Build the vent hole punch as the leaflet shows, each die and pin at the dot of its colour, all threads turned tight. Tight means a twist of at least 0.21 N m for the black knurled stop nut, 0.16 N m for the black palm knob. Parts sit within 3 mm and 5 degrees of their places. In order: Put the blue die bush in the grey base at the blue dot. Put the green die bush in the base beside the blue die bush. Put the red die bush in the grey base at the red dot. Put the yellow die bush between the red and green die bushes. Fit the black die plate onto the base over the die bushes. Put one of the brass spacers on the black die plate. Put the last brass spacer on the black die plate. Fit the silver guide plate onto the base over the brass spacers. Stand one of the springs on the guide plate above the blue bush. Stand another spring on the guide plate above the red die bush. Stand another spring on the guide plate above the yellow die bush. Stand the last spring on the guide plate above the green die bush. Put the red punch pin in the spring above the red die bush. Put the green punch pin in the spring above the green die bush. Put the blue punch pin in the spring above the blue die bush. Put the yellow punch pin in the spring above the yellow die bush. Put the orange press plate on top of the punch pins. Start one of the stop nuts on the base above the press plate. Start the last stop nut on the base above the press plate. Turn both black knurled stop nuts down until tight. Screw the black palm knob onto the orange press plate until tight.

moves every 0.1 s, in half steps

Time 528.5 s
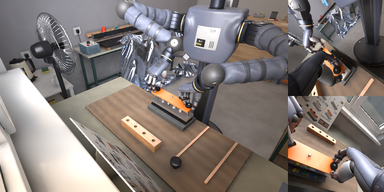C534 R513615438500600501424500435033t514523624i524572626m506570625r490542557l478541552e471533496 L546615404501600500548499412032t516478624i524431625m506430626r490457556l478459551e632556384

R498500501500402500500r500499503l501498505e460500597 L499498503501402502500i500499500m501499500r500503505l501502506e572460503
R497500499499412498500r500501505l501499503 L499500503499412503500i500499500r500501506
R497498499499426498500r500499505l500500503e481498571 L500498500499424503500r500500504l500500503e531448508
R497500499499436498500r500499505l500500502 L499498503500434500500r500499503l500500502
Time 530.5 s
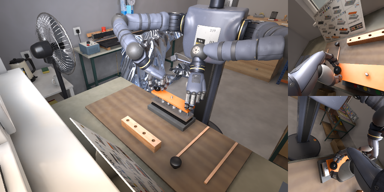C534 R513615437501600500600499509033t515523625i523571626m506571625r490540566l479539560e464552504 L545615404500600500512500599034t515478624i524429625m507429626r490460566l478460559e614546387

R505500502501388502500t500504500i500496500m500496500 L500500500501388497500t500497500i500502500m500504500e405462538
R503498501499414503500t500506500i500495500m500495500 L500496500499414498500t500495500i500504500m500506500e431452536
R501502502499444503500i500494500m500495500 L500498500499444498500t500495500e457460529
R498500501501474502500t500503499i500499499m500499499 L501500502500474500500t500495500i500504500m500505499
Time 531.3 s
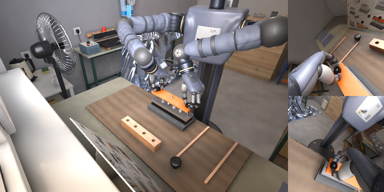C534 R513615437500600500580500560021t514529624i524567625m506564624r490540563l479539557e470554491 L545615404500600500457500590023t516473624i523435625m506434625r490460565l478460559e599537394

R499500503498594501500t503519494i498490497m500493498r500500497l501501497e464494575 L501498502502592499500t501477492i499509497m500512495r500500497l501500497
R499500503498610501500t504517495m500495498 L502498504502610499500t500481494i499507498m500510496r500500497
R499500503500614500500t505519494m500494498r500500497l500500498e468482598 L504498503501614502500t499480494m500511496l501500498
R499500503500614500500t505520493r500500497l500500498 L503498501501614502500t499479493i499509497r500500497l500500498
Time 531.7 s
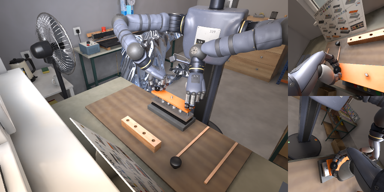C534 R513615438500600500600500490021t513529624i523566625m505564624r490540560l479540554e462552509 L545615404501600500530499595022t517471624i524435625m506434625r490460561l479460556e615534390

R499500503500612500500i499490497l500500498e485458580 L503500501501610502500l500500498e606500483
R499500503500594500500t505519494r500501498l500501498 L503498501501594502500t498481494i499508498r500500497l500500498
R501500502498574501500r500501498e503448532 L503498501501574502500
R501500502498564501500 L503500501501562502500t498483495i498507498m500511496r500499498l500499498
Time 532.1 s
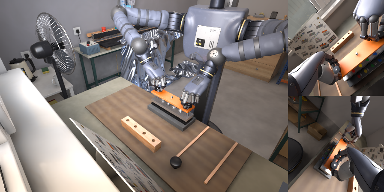C534 R512615438500600501571501429021t514529624i524566625m505564624r490541558l479541552e461543521 L545615404501600500584500554021t516471624i524435625m506434625r490460559l479460553e634534387

R502498504500560500500 L503500501500558500500e536486504
R502500504500554500500t504518494r499501499l500501499e506476503 L503500501500554500500t499486496i499505499m500510497
R504500503500550500500e497510506 L503500501502550499500t499485495i499506498m500511496r499499499l500499499
R504500503500548500500e492532506 L503500501502548499500m500510496
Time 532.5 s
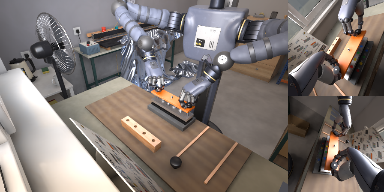C534 R512615438500600501537500407021t514529624i524566625m505564624r490542556l478542551e462538523 L545615404500600500599500517022t515471624i524435625m506433626r490459557l478459552e639531388

R501500502500550500500r500502499 L502500499502548499500t499486496r500499499l500499499e502488504
R503500501499550503500 L502500499500550500500t500485495m500511496r500498499e514522493
R503500501499552503500 L502500499500552500500t499488497i500504499m500508497e520560483
R503498501500554500500 L502500499500552500500m500509497e521582480
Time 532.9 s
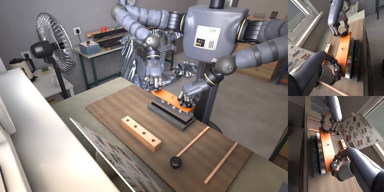C534 R512615438500600500501500400021t514529624i524567625m505564624r490543556l478542551e461542521 L545615404501600500598499481022t515472624i523435625m506434625r490457556l478458551e641535387

R503498501500554500500 L502500499500554500500t499487496e516586483
R503500501501558502500 L502500499500560500500i499504499e498582488
R503500501501578502500t506518495i497489497 L504500498500580500500e472580490
R503500501503600501500 L503500496500600500500
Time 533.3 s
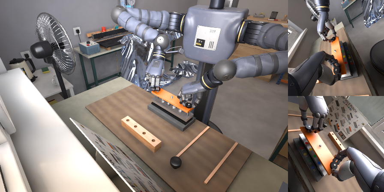C534 R513615439501600500456500410021t514530624i524567625m505564624r490543556l478542551e463543511 L546615404501600499579499439022t515472624i524435625m506434626r490457556l478458551e640553384

R503500501501610502500 L501500497501610502500
R503500501501614502500e550514388 L501500497500614500500i499505499e403520503
R504500500503614501500e561482396 L501500497500616500500t500484495i499506498m500510496
R504500498503608501500e570450409 L499498498500608500500t500481495i499507498m500512496
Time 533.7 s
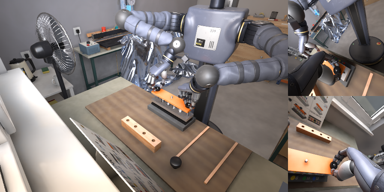C534 R513615439501600499404501471021t515529624i523567625m505564624r490543556l478542551e473544488 L546615404500600500509500400022t515472624i524435625m506434625r490457556l478458551e621559385

R501500497502580504500e556448439 L498498501499580498500t500479493i499508497m500512495e422488516
R501498497501550502500e539464466 L498498501497550499500i499508498
R501498497500524500500t506517494m501494497 L496498502497526499500t498479493i499507498m500511496
R499498498502510499500t506517495 Lt498480494
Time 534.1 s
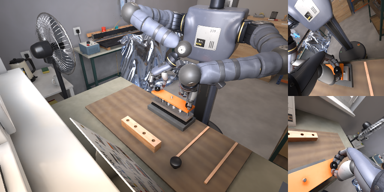C534 R513615438500600499401500512021t513529624i523567625m505565624r490543556l478542551e481536480 L545615404500600501468501405021t517472624i524436625m506435625r490457556l478458551e610558387

Ri499490497
Rt507518494i499489497m500493497 Lt496481494m500510496
Rt505513496i499492498m500495498 Lt497487497i499504499m500507498
R499500498500498500500t501504499i499498499m500498499 L498500501498498501500t499496499i500501500m500502499
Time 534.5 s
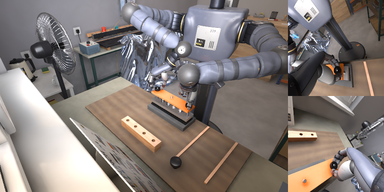C534 R513615438500600500401500513022t513529624i524566625m506565624r490543556l478542551e481536480 L545615404500600501467501406022t517473624i524436625m507435626r490457556l478458551e610558387

R499500498500492500500t500499500i499501500m500501500 L498500501498492501500t500501500i500499500m500499500
R499498498500482500500t500498500i499503500m500502500 L500500500498482501500t500502500i500498500m500498500
R499498498500472500500t501497500i500503500m500503500 L500500500499472498500t500503500i500497500m500496500
R500500500500466500500t501497500i500503500m500503500 L500500500499464498500t500503500i500496500m500496500e529496491
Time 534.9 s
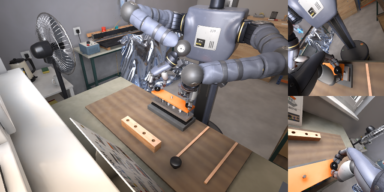C534 R513615438500600500400500498028t513526624i523570625m506568624r490543556l478542551e480535481 L545615404501600500481501402028t517476624i524433625m507432626r490457556l478458551e612558387

R500500500500456500500i500501500 L500500500500456500500i500497500
R500500500500432500500t501497500r500499502l500499501e479484538 L502500499498432501500t499502500m500498500r500501502l500501502e563492487
R501500502500410500500i501500500m500501500r500498506l501498505 L502500499498408501500t498501500i500499500r500501504l501502503
R501498502500398500500m500502501r500498504l500498504e457486581 L502498499500398500500l501502505e595484491
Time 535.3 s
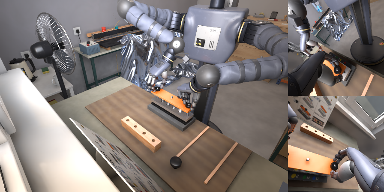C534 R513615438500600501416501447032t514523624i523570625m506570624r490542559l478540554e475533490 L545615404501600500535500406033t516478624i524430625m507429626r490458559l478460553e625557384

R499498503500402500500r500497504l501498504 L501498502501402502500l500501503
R499498503498424501500r500498504l500499505 L501498502501424502500r500503504l500500503
R499500503498452501500i500501500e480500549 L501500502501452502500i500499501r500502504l500500503
R499500498499478498500 L500500500500478500500
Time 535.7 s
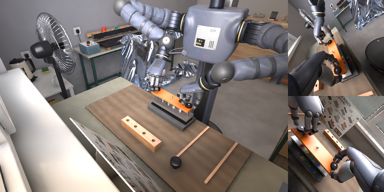C534 R513615438499600500451500413033t514523624i524571625m506571625r490539564l478539559e468532504 L545615404500600500575500433034t516478624i524429625m507429626r490461563l478460557e638553384

Rr500500502 Lr500500502
Lr500500502l500500501
Rt501504500i500496500m500495500r500501502 L500500500t499495500i500507500m500506500r500499502l501501502
Rt501508500i500492500m500492500 Lt499489500
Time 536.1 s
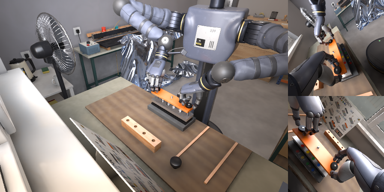C534 R513615438500600500451500413030t515524624i524570625m506569625r490540566l478539559e467532506 L545615404500600500575500434029t515476624i524432626m507432626r490460566l479461559e639553384

Rt501507499i500497500m500496499r500501500l501500499 Lt500493500i500507500m500506500
Rt500501500i500498500m500499500l501500500 Lt500499499i499503499m500502499
Rt501507498i499497499m500495498 Lt501488496i498508497m499507497r500500499l500499498
Rt502518495i499490498m500489497r500500497l500501498 Lt502477492i498513496m499512495r500500497l500500497
Rt503529490i498485496m499485494l500500497 Lt503469489i498516495m499515494l501500497
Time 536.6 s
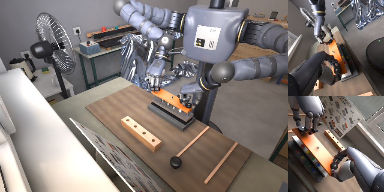C534 R513615438500600500451500413023t515528624i524566625m506566625r490540565l479539559e467532506 L545615404500600500575500434022t515473624i524435625m506434625r490460565l479461558e639553384

Rt503528490r500500497 Lt503470489r500500497l501500497
R501500502500504500500t504529489i498486495m499485493r500500497l501501498 L499498498500502500500i497516495m500515494r500500497
R500500500500518500500i498486495r500500497l501501498 L499500498500516500500t502475491i497513496m500513495l500500498
R500500500500532500500l501501498 L499500498500532500500t501478492i498512496m500512495r500500497l500500498
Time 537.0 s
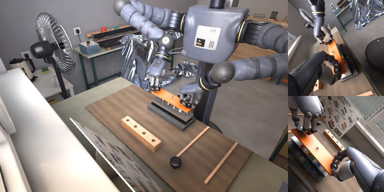C534 R513615438500600500447500415021t513529624i524565625m505565625r490540561l479540555e468532504 L545615404500600500572500430021t516471624i524436626m506435625r490460561l479461555e638554384

R500500500501540502500r500500497l500500498 L499500498500540500500t501476492i498513496m499513495l500500498e468508499
R500500500501542502500 L500500500500542500500t500474491i498515495r500499497l500499498
R500500500500540500500r500501497l500500498e521496462 L500500500500540500500t499474490m500514494l500499498
R500500500500540500500 L500500500500540500500t498474491m500513495r500499498
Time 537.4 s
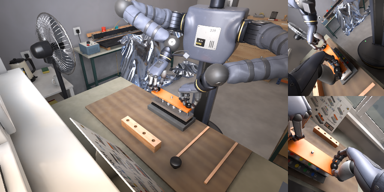C534 R513615438500600500425500434021t511529623i525565625m505565625r490540558l479540553e472532496 L545615404500600500549500413020t518471624i525436626m506435625r490459558l479460553e631556384

R500500500500540500500 L500500500500540500500t497475491r499499498l500499498e465502502
R500500500502542499500t509528489i497486495r499501499l500501499 L500500500500542500500
R498500501500542500500 L498498501500542500500
R498500501500540500500 L498500501500540500500t496476491i497514495r500498499l500499500
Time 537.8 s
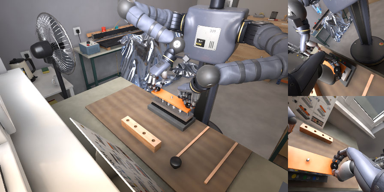C534 R513615438500600500409500460020t511529623i525564625m505565625r490541557l478541552e475533489 L545615404500600501521501402020t518471624i525436626m505435625r490458556l478459551e624557385

R499500503501540502500t511528489m500484494r500501499l500501499 L498500501500540500500
R499500503500540500500e519504472 L501500502499540498500e461496507
R499500503500540500500 L501500502499540498500t495476491m501511495
R499500503500542500500 L501500502498540501500
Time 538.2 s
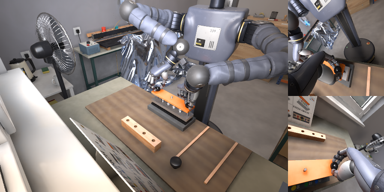C534 R513615438500600500401500487020t513529624i525564625m505565625r490542556l478542551e479534483 L545615404500600500492500400020t518471624i524435626m505436625r490457556l478458551e616557386

R500500500502542499500 L501500502500542500500
R500500500502538499500 L502498499500538500500
R499500503500522500500 L502498499499524498500
hold
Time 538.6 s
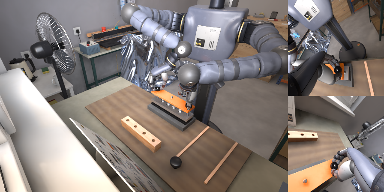C534 R513615438500600500401500512020t513529624i525564624m505565625r490542556l478542551e481537480 L545615404500600500468500405021t517472624i524435626m506436625r490457556l478458551e610558387

R501500502500502500500
Rt509529489i496486496r500501500 Lt495475491m500510496
hold
Rt507521493i497490497m501489496 Lt496482494i499510497m500507497
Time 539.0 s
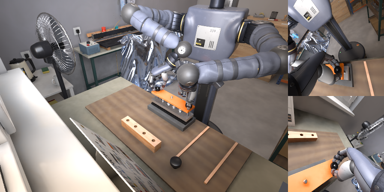C534 R513615438500600500401500513020t513529624i524564625m505565625r490543556l478542551e481537480 L545615404501600500467500406021t517472624i524435626m506436625r490457556l478458551e609558387

R501500502500498500500t502506499i500497499m500497499r500499500 L502498499500498500500t499495499i500503499m500502499
R501500502500494500500t500499500i501501499m500501500 L502498499500492500500t501501500i500499500m500499500
R501500502500482500500t500498500i501502500m499502500 L503500501500482500500t500502500i499498500m500498500e517494493
R500500500500472500500t500497500i500503500m500503500 L503500501500472500500t500503500i499497500m500497500
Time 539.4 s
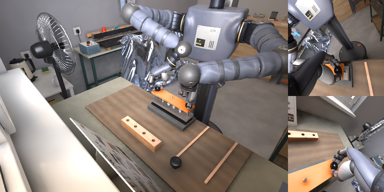C534 R513615438500600500400500507024t513527624i525566625m505566625r490542556l478542551e480536480 L545615404501600500473501404025t517474624i524434626m506434625r490457556l478458551e611557387

R500500500500466500500t500496500i500504500m500504500 L500498500500466500500t500504500i500495500m500496500
R500500500500458500500t501495500i499505500m501504500r500499502l500499501e489486522 L500500500500458500500t499505500i500495500m500495500r500500503l500500503
R500500500500442500500t501497500i499503500r500499506l501498505 L500500500498442501500t499503500i500497500r500502506l501502505
R500498500500432500500r500499505l500498504 L503500501498432501500t498501500r500504505l500501503e566494488
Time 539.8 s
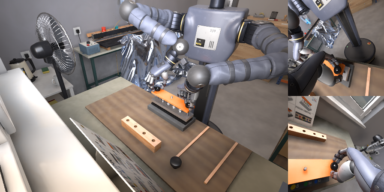C534 R513615438500600500403500474033t514522624i525571625m506571625r490541558l478541552e477534485 L545615403501600500505500400034t516478624i524429626m506429625r490457559l478459554e619558385

R501498502500440500500l501498506 L501498502501440502500r500502505l501502505
R501498502499458498500r500500502 L500498500501458502500r500499503
R500500500499480498500r500500502l501500504 L500500500501478502500r500499503
R499500498500494500500r500500502l500500502 Lr500500502l500500502
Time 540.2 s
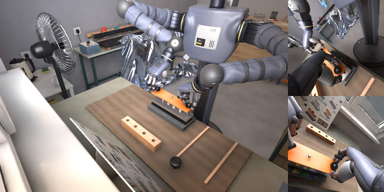C534 R513615438500600500417500445034t514522624i524571625m506571625r490541562l479539558e473533492 L545615404500600500537500407035t515478624i524428626m506428625r490459564l479461558e628557384

R500500500r500500502
Rt501504501i499496501m501495500r500500503l500500501 L500500500t500495500i500506500m500505500r500501502
Rt501509501i499492501m501492500 Lt500489500m500511500
Rt501508499i499497500m500495499r500500501l500500499 Li500506500
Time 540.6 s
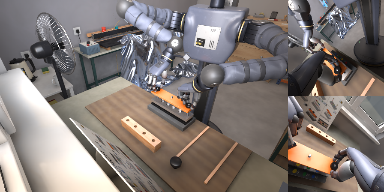C534 R513615438500600500417500444027t515525625i524568626m507568626r490541566l479539560e473533492 L545615404500600500537500407026t515474624i524433626m506433625r490460566l478461559e628557384

Rt500503500i500496500m500499500r500500501l501500500 Lt500501500i500507500m500505500
Rt501509497i499494498m499495498r499500500 Lt501493498i499505499m500503498r500500499
Rt502521494i499488497m499489496r500500497l500501498 Lt502481494i498510497m500508496r500500497l501500498
Rt503531488i498483494m499484493l500500497 Lt503470489i498513495m500513494
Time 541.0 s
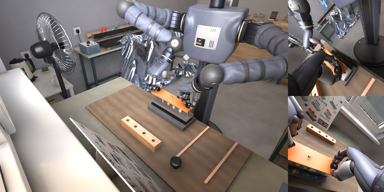C534 R513615438500600500417500445022t515528624i524565626m506566625r490541564l479540558e473533492 L545615404500600500537500407022t515473624i524435626m506435625r490460565l479461559e628557384

Rt503531488m500484493 Lt502478493i499509497m500509496r500500497l501500497
R500500500500504500500m500485494r500500497l501501498 L500500500500504500500t503477492i498511496m500510495r500500497
R500500500500516500500t502530488l501501498 L500500500499516498500t503479493i498510496r500500497l500500498
R500498500500530500500r500500497l501501498e504504487 L500500500499530498500r500500497l500500498e470496502
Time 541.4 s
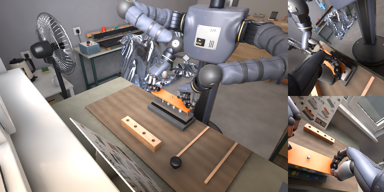C534 R513615438500600500413500451021t515529624i525564625m506565625r490541561l479540555e474533491 L545615404500600500530500405021t516472624i524435625m506435625r490460561l479460556e627557384

R500500500500538500500r500500497l500500498e519500472 L500500500500538500500m499510496r500500497l500500498
R500500500500540500500 L501498502500540500500t500478493i498512497l500499498
R500498500501540502500t506528489i497486495m499486494r500501497l500500498 L503498501500540500500t499476491i498514496m500511496r500499497l500499498
R499498503500538500500 L503498501500540500500t498473490i498516495m500512495l500499498
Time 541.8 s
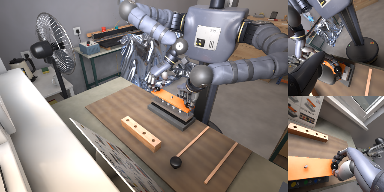C534 R513615437500600500402500478020t509529624i525563625m506566625r491541558l479540553e477534485 L545615403500600500502500400020t520470624i523434625m505436625r490460558l479459553e619557385

R499498503500538500500t510526490i497488496l500501498 L503500501500540500500t497472489m501513495l500499498
R499498503500540500500t512526491r499501498 L503500501499540498500t495472489i498517494r499499499
R499498503501540502500t512525491 L503498501499540498500l500499499e463496508
R500498504501536502500t513525491r499501499l500501499 L504498500500536500500
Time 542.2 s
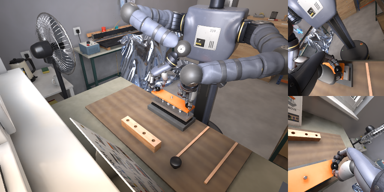C534 R513615437500600500400500505020t509529624i525562625m506566625r490542556l478541551e480536481 L544615404500600500474500403020t521470624i524434625m506437625r490459557l478458551e612558387

R502498504500524500500 L504500500500522500500t493472489m500512495r500498499
Rt514525492m500487495r500501500
Lt492473489i498516495m500511495
Rt515524492
Rt511517495i497492497m499490496 Lt496481494i499511497m501508497
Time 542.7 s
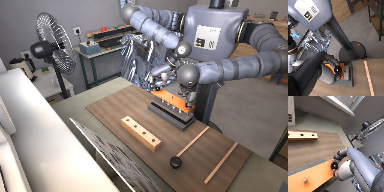C534 R513615438500600500401500512020t510529624i525563625m507566625r490543556l478542551e481537480 L545615404500600501468501405020t521470624i524434625m505437625r490457556l478458551e610557387

R501498502500498500500t503505499i499498499m499497499 Lt498494499i500503499m500502499
R501500502500494500500t499499500i500501500m500501500 L504498500500496500500t500501500i500499500m500499500
R500500504500484500500t499498500i500502500m500502500 L504498500499484498500t499502500i500498500m500498500
R502498504500474500500t500497500i500503500m500503500e497488511 L504500500499472498500t499503500i500497500m500497500
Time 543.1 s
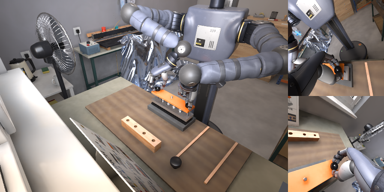C534 R513615438500600500400500504025t510527624i525565625m507568626r490543556l478542551e480537481 L545615404501600500476501403024t521473624i524432625m505435625r490457556l478458551e611558387

R501498502500466500500t500496500i500504500m500504500l500500501 L503500501498464501500t499504500i500496500m500495500r500500501
R501500502500458500500t503495500i499506500r500500503l500499501 L503500501498458501500t497505500m501494500r500501502l500500503e539496489
R500500500500442500500t504497500r500499504l501498505 L500500500500442500500t496503500r500502506l501502505
R500500500500432500500t504499500i499503500r500498507l500499503 L500500500501432502500t496502500m501498500r500501504l501503504e562494488
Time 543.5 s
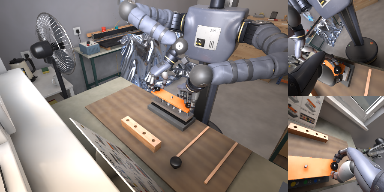C534 R513615438500600500405500468034t512522624i524571625m507571626r490542559l478540554e477534485 L545615404501600500512500401034t518477624i524429626m506429625r490459560l478459555e619557385

R499500503500440500500t503500500l501498505 L501500502501440502500r500503504l501502504
R501498502500458500500r500500503l500499504 L501498502500458500500t498500500r500502503l500500503
R500500500500478500500r500500502 L500498500500478500500r500501503
R499500498r500500502l500500502 Lr500500502l500500502
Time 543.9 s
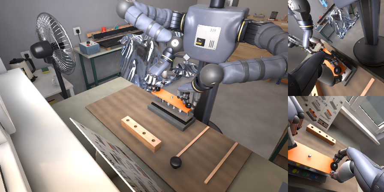C534 R513615438500600500417500444034t515522624i524571625m507572626r490541564l478539558e473533492 L545615404500600500537500407034t515478624i524429626m506429625r490461564l478460558e628556384

L499500498r500500502
Rt500504500i500496500m500494499r500499502l501500501 Lt500495500i500506500m500504500r500499502
Rt500508501i500492501m500492500 Lt500489500m500511500
Rt501508499i499497500m499496499r500499500l501500500 Li500506500
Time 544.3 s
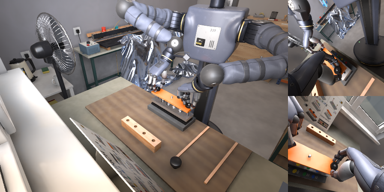C534 R513615438500600500417500444025t515526625i524567626m507567626r490540566l479539559e473533492 L545615404500600500537500407024t515473625i524433626m506434626r490460566l478461559e628556384

Rt500502500i499497500m499500500 Lt500499500i500506500m500502500
Rt501505499i499496499m500496499 Lt500493498i499504499m500503498
Rt502516496i499489498m500490497r500501498l500500499 Lt501481494i498509497m500508496r500500497l501500498
Rt503527491i498485496m500486495r500500497l500500497 Lt502474491i498512496m500512495
Rt502522493i499488497m499489496 Lt502478493i499510497m500510496r500500497l501500497
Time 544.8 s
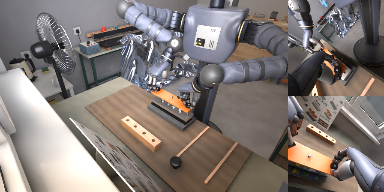C534 R513615438500600500417500444022t515528624i524564626m506565625r490540564l479539558e473533492 L545615404500600500537500407022t515472624i524435625m506435625r490460564l479461558e628556384

R500500500500504500500t502522493r500500497 L500500500500504500500r500500497
R500500500500518500500r500500497l501501498 L501500502500518500500m500510496r500500497l500500498
R500500500500532500500l501501498e517500476 L501500502500530500500t502477492i498511496m500511495r500500497l500500498
R500500500500538500500r500500497l501501498 L500500500500538500500t501474491i497513496m500512495r500500497l500500498e468502503
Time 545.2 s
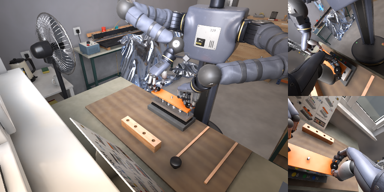C534 R513615438500600500411500455021t512528624i525564626m506565625r490540561l479540555e475533490 L545615404500600500527500404021t517471624i524435625m506435625r490460561l479461555e625557384

R501498502500540500500t505524492i497489496m500488495l500500498 L503500501500540500500t500472489i497514495m500513495l500499498
R499500503500540500500t507526491i497488496m500487495r500501497l500500498 L503500501500540500500t499471488i498516494r500499497l500499498
R499500503500540500500t509527490i497487495m500485494l500500498 L503500501500540500500t497471488l500499498e463498506
R500500504500540500500t512527491i497488496m499485494l500501498 L503500501499540498500t495471488l500499498
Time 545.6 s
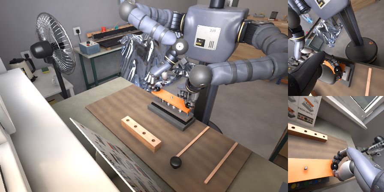C534 R513615437500600500402500481021t508529624i525563625m507566626r490541558l479540552e478535484 L545615403500600500498500400019t521470624i524435625m506435625r490459558l479459552e618557385

R501500502500540500500r499501499 L501498502499540498500t494472489i497515495m500514494r499499499
R501498502502540499500t514525491m499486494 L501498502500540500500
R501500502502536499500r500501499l500501499 L501500502500538500500t491472489r499499499l500499499
R502500504500522500500t513524492i497489497m499487495r500501499 L500498500500524500500
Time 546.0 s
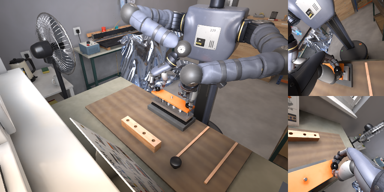C534 R513615437500600500400500509020t510529624i524563625m507566626r490541557l478541551e480537480 L545615404500600500471500404019t523469624i523435625m506436625r490458557l478459551e611558387

Ri497489496 Lt489473488r500498499
Rt513523492r500502499 Lt487473488
hold
Rt510516496i498492498m499490497r500501500 Lt491480493i499511497m500510496
R500500504502500499500t503505499i499498499m500497499r500499500 L503500501500500500500t497494499i500503499m500503499r500501500
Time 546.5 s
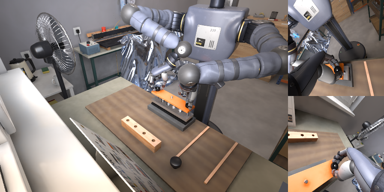C534 R513615437500600499401500512021t511529624i525563625m506566626r490543556l478542550e480537480 L545615403500600500468500405019t523470624i523435625m505436625r490457556l478458551e610558387

R500500504502494499500t499499500i500501500m500501500 L503500501500496500500t501501500i500499500m500499500
R500500504500484500500t500498500i500502500m500502500r500499500e499492507 L503500501499484498500t500502500i500498500m500498500e512494496
R500500504500472500500t500497500i500503500m500504500 L503500501499474498500t499503500i500497500m500496500
R501498502500464500500t500496500i500505500m500505500r500500501l500500501 L500498500500466500500t499505500i500496500m500496500l500500501
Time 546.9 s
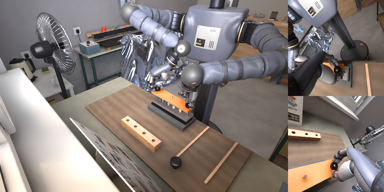C534 R513615438500600500400500498027t510526624i525567626m506569626r490542556l478542550e480536481 L545615404501600500482500402025t524473624i523432625m505432625r490458556l478458551e613557387

R501498502500458500500t502495500i499507500m500503500r500499504l500499503 L500500500501460502500t495506500i500496500m501495500r500501502l500501501
R500500500500444500500t503497500i499505500 L501500502500444500500t494504500i500498500m501497500r500502506l500501504e553498488
R500500500500432500500t504499500i499502500r500498507l501498505 L501500502500432500500t494502500r500501505l501502506
R501498502500440500500m500500499l500499503e477486543 L500498500500440500500t496501500l501501504
